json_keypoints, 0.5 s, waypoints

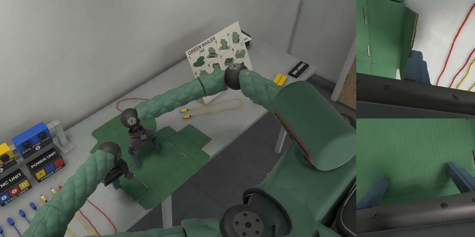R 712 45 18, -47 0 -88, 0 100 0, 110. L 654 264 81, 0 0 -100, 3 100 0, 0. Base. Camera -109 674 1296, 50 -50 -71, -71 -70 0
{"right": {"points": [768.6, 45.1, 123.9, 712.2, -19.6, 17.9, 712.4, 110.0, 17.9]}, "left": {"points": [653.7, 264.7, 201.0, 654.6, 274.4, 81.0, 654.1, 254.4, 81.1]}, "base": [0.0, 0.0, 0.000]}

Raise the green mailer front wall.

{"right": {"points": [766.0, 45.2, 115.9, 709.8, -19.8, 9.8, 710.3, 110.2, 9.6]}, "left": {"points": [611.4, 241.8, 215.7, 615.6, 250.4, 95.6, 608.8, 231.2, 95.7]}, "base": [0.0, 0.0, -0.001]}
